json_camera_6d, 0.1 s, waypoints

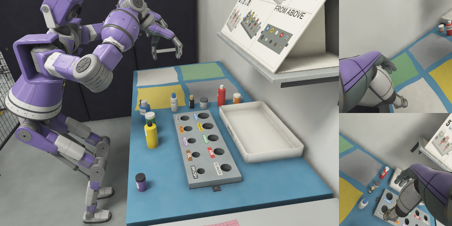R -13 -231 973, 8 85 52, 99 -12 4, 76, tips 15 1 124, 21 92 125, 4 93 125, -12 93 122. L -73 -439 1343, 8 85 52, -99 12 -4, 76, tips 15 -1 124, 21 -92 125, 4 -93 125, -12 -93 122. Base. Camera 597, -8 -85 -52
{"right": {"position": [-0.013, -0.231, 0.973], "rotation": [-0.096, -0.515, 0.852, 0.992, -0.118, 0.040], "gripper": 0.076, "thumb": [0.015, 0.001, 0.124], "index": [0.021, 0.092, 0.125], "middle": [0.004, 0.093, 0.125], "ring": [-0.012, 0.093, 0.122]}, "left": {"position": [-0.073, -0.439, 1.343], "rotation": [0.098, 0.514, -0.852, -0.992, 0.118, -0.043], "gripper": 0.076, "thumb": [0.015, -0.001, 0.124], "index": [0.021, -0.092, 0.125], "middle": [0.004, -0.093, 0.125], "ring": [-0.012, -0.093, 0.122]}, "base": [0.000, 0.000, 0.000]}

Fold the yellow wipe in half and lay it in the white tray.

{"right": {"position": [-0.023, -0.230, 1.004], "rotation": [-0.105, -0.513, 0.852, 0.991, -0.123, 0.048], "gripper": 0.056, "thumb": [0.015, 0.014, 0.124], "index": [0.021, 0.081, 0.125], "middle": [0.004, 0.081, 0.125], "ring": [-0.012, 0.081, 0.122]}, "left": {"position": [-0.073, -0.412, 1.324], "rotation": [0.105, 0.513, -0.852, -0.991, 0.123, -0.048], "gripper": 0.056, "thumb": [0.015, -0.014, 0.124], "index": [0.021, -0.081, 0.125], "middle": [0.004, -0.081, 0.125], "ring": [-0.012, -0.081, 0.122]}, "base": [0.000, -0.001, -0.001]}
